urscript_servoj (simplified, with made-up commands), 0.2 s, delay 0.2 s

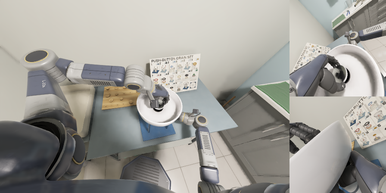R joints 58 10 -62 86 92 -74 -2, 403 6 138, -42 90 -14, 91 42 0, 13, tips 15 28 124, 15 67 125, 7 45 62, -10 43 56, -22 42 51. L joints 37 97 -90 117 76 -55 34, 401 12 235, 0 2 -100, -61 79 1, 53, tips 15 -13 125, 24 -81 126, 6 -81 125, -10 -41 59, -22 -40 53. Torso joints 626. Base. Head 13 52. Camera 106 17 660, 60 14 -79, 23 -97 0
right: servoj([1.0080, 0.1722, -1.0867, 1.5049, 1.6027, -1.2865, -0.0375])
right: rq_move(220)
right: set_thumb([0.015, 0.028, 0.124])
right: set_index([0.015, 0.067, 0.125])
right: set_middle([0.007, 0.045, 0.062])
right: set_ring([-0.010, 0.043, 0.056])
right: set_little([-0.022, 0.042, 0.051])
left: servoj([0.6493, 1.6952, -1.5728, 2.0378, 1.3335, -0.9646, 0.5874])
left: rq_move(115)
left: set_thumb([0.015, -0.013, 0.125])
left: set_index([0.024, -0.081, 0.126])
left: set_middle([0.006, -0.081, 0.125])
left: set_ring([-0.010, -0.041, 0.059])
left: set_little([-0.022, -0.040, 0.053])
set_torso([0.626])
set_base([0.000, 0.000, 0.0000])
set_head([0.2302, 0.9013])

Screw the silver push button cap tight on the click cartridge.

right: servoj([1.0070, 0.1722, -1.0868, 1.5053, 1.6025, -1.2855, -0.0372])
right: rq_move(254)
right: set_thumb([0.020, 0.063, 0.109])
right: set_index([0.021, 0.032, 0.109])
right: set_middle([0.007, 0.046, 0.062])
right: set_little([-0.022, 0.042, 0.052])
left: servoj([0.6490, 1.5545, -1.4968, 1.7951, 1.8474, -1.0561, -0.4671])
left: rq_move(156)
left: set_thumb([0.014, -0.021, 0.124])
left: set_index([0.023, -0.077, 0.125])
left: set_middle([0.006, -0.078, 0.124])
left: set_ring([-0.010, -0.042, 0.059])
left: set_little([-0.021, -0.040, 0.053])
set_base([0.000, 0.000, 0.0003])
